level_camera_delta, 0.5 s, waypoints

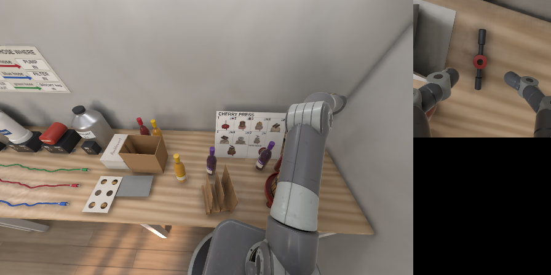R 562 693 616, -2 98 20, 98 -1 18, 63, tips 0 -45 176, 30 125 157, 0 41 178, -30 123 159. Base. Camera 840, 0 76 65, 100 0 0

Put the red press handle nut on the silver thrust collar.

R501584502501500499501t500500500i500500500m500499500r500503498 B500500500
